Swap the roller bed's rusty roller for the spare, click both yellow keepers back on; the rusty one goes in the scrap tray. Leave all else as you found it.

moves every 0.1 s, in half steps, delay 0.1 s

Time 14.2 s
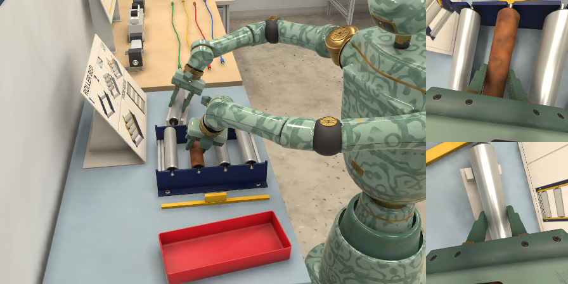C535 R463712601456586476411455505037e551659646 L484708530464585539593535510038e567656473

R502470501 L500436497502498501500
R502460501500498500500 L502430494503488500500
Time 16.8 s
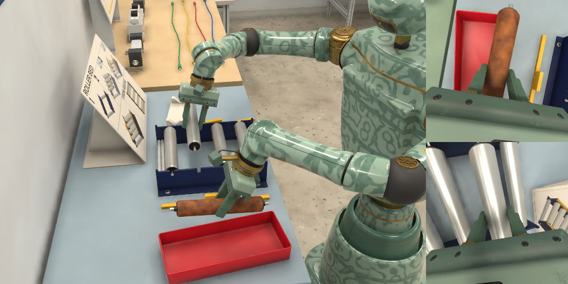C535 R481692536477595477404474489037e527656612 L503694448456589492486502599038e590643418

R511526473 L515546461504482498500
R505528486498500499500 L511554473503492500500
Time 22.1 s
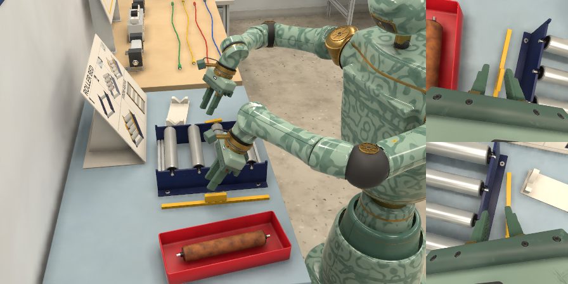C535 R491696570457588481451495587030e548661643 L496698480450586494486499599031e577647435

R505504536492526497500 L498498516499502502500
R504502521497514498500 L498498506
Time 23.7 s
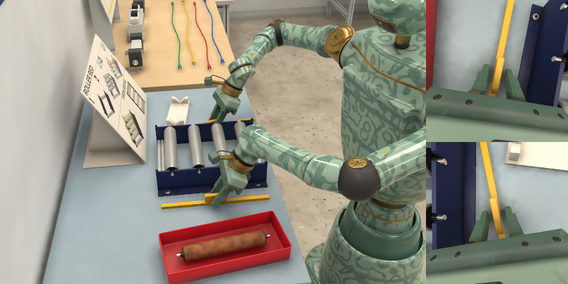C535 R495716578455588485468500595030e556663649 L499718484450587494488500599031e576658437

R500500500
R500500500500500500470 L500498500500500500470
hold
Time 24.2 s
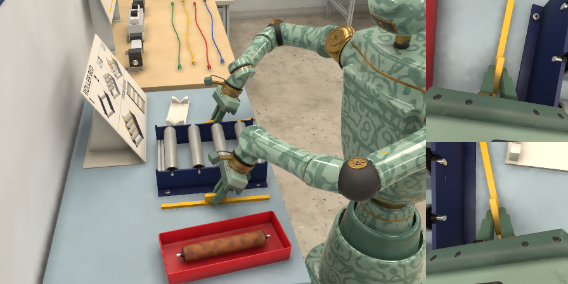C535 R495717578455588485468500595012e556663649 L498719484450587494488500599012e576659437

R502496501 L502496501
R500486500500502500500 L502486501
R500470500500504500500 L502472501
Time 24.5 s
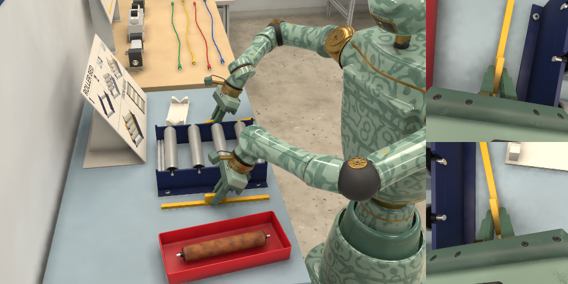C535 R495716578455588485468500595012e556663649 L498718484450587494488500599012e576658437

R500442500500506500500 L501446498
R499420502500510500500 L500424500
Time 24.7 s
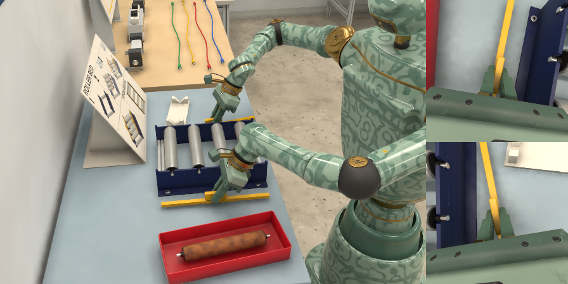C535 R495714578455588485469500595012e556662649 L499716485450587494488500599012e576657437

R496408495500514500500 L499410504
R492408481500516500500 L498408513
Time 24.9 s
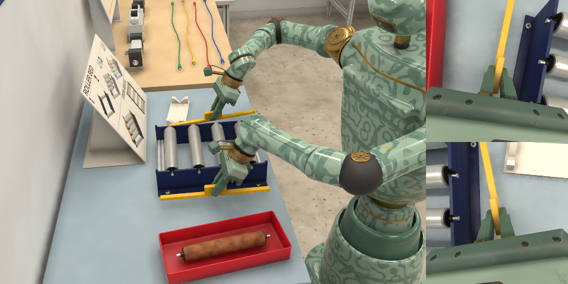C535 R495706578454588487472500596012e555660649 L498708484450586494488500599012e576652436

R483430452500516500500 L495426539
R477458427500516500500 L493452565
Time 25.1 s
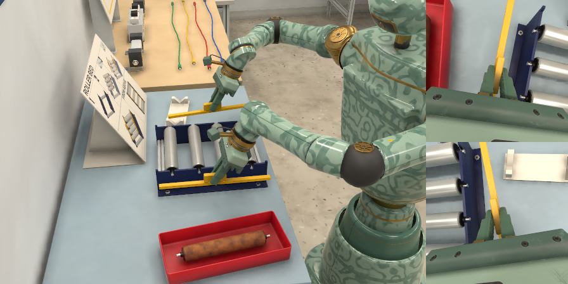C535 R494694576454588489479501598012e548661643 L498697486450586494488500599012e575645439

R474488418500514500500e429508418 L489484577
R478508426502512501500e445496431 L491508571499500502500
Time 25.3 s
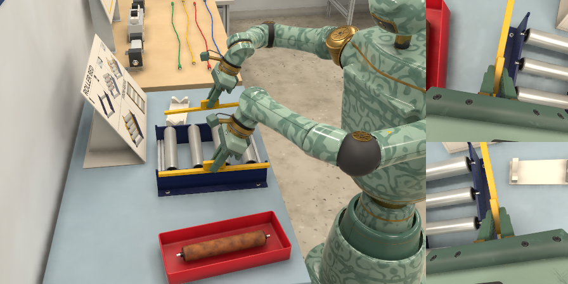C535 R492691570454588491483501599011e544662639 L497693492450587494488500599012e574643442

R486520452e469492459 L495522546
R496524479e491494488 L500524520
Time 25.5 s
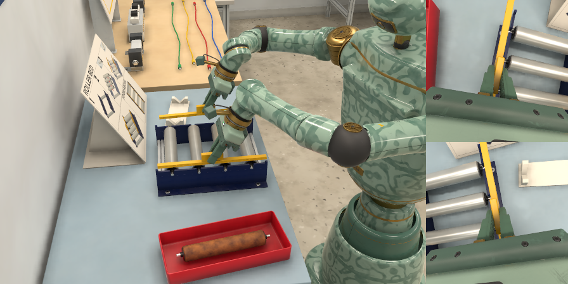C535 R489692562453588494488500599011e538661631 L496694499451587494488500599012e571643449

R501518496e500498503 L501516506
hold
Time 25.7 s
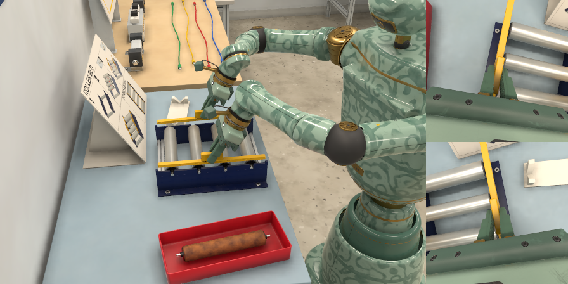C535 R488695559453588495489500599011e536661629 L496697502450586494488500599012e570645451

L503500500
hold
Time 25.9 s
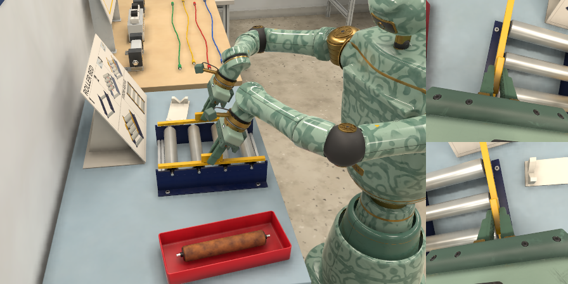C535 R488696559453588495489500599011e536661629 L496698502450586494488500599012e570646451

hold
R500504500499500502500 L500504500
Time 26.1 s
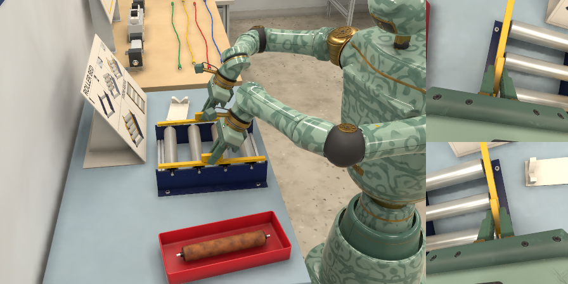C535 R488696559453588494489500599011e536661630 L496697502450586494488500599012e570646450

R500510500 L500510500500500497500
R500514500 L502516501
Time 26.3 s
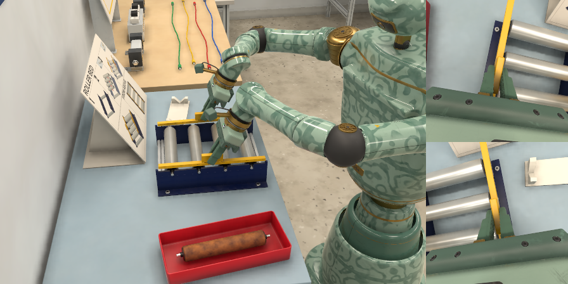C535 R488696559452588494489501599011e537661630 L496698502450586494488500599012e570646451

R502516501 L502520501
R503516500 L502520501
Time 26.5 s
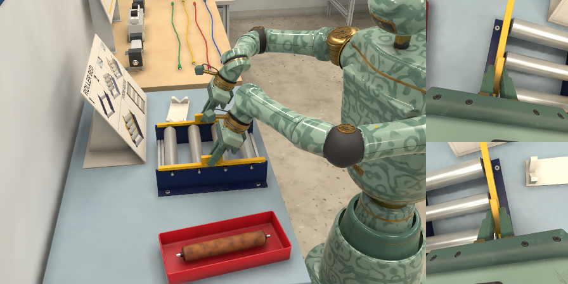C535 R488698559452588494489501599011e537662630 L496699502451587494488500599012e570647451

R503516500 L502520501
R503520500 L502520501
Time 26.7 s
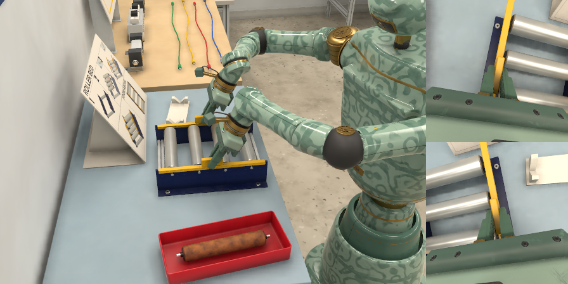C535 R488699559452588494489501599011e537662630 L496702502451587494488500599012e570648451

R503524500 L502524501
R502526501 L500526500
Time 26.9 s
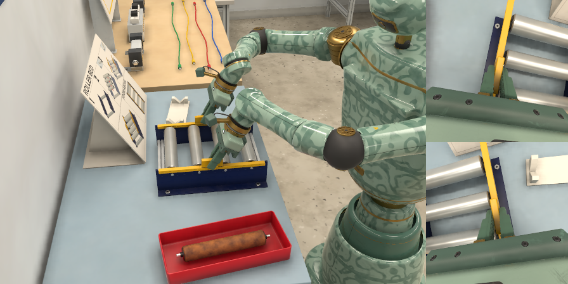C535 R488699559451587494489501599011e537663630 L496702502450586493488500599012e570649451

R500522500 L503522500
R500516500 L503516500
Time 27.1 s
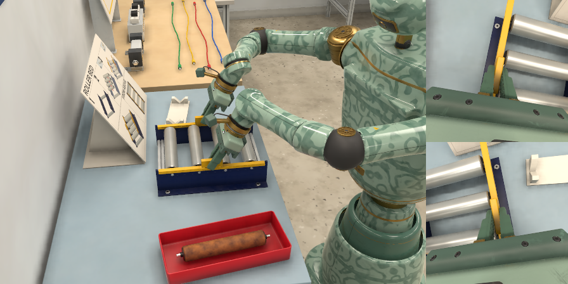C535 R488699559451587494489501599011e537663630 L496702502450586494488500599012e570649451

R500510500 L503510500
R500502500 L503502500
